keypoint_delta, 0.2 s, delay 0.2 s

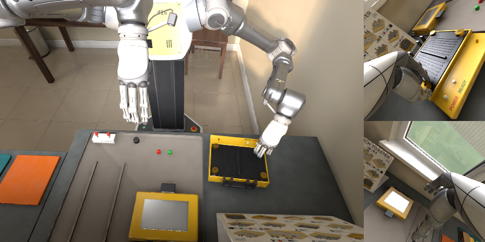R -95 393 392, 0 100 0, -4 0 -100, 104, tips 9 -10 133, 25 112 135, 7 113 135, -11 113 131. L 325 770 482, 1 100 0, 59 -1 81, 18, tips 16 -34 134, 25 -68 135, 7 -67 135, -10 -44 65. Base. Camera 836, 0 77 64, 100 0 0

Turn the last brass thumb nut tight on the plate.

R500500499500500501500501501 L501500500497500470496500528t501493499i500503499m500503499r500500500 B500500500
